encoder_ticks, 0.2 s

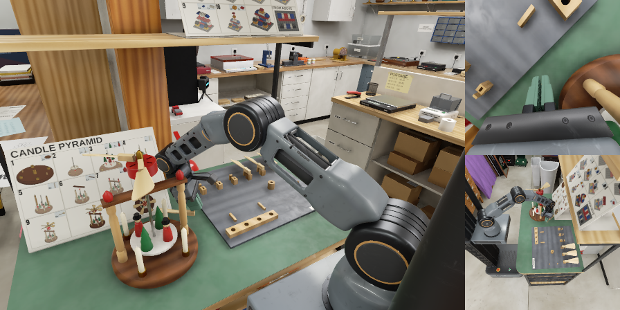R joints -23 57 71 -15 67 -28, 558 164 70, -14 -31 -94, -86 52 -5, 3. Torso joints 586. Base. Camera -103 389 622, 78 -42 -47, -47 -88 2
1786,2701,2859,1879,2808,1733,3,586,0,0,2048

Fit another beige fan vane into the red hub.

1815,2653,2853,1943,2875,1693,0,586,0,0,2048
